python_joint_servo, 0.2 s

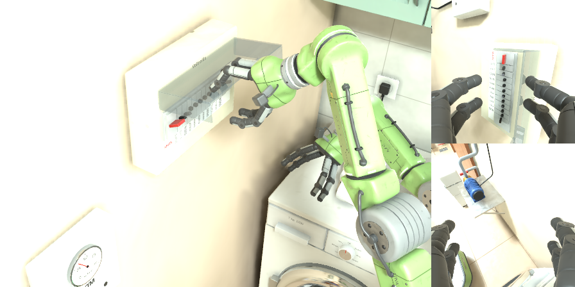R joints 28 23 73 13 96 -128 65, 639 -284 1106, 35 66 -66, 85 -52 -7, 126, tips 18 -74 147, 18 74 147, -18 74 147, -18 -74 147. L joints -23 80 55 15 116 124 -30, 693 34 1514, 79 5 -62, 62 3 79, 59, tips 18 38 147, 18 -37 146, -18 -38 147, -18 38 147. Torso joints 726. Camera 225 824 2103, 42 -67 -61, -84 -55 2
right.servo_j([0.493, 0.404, 1.272, 0.224, 1.680, -2.242, 1.137])
right.gripper.move(0.126)
right.move_thumb(0.018, -0.074, 0.147)
right.move_index(0.018, 0.074, 0.147)
right.move_middle(-0.018, 0.074, 0.147)
right.move_ring(-0.018, -0.074, 0.147)
left.servo_j([-0.401, 1.391, 0.955, 0.264, 2.018, 2.168, -0.528])
left.gripper.move(0.059)
left.move_thumb(0.018, 0.038, 0.147)
left.move_index(0.018, -0.037, 0.146)
left.move_middle(-0.018, -0.038, 0.147)
left.move_ring(-0.018, 0.038, 0.147)
torso.move(0.726)

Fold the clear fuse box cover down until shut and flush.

right.servo_j([0.495, 0.399, 1.280, 0.224, 1.683, -2.245, 1.140])
left.servo_j([-0.410, 1.171, 1.142, 0.325, 1.987, 2.214, -0.565])
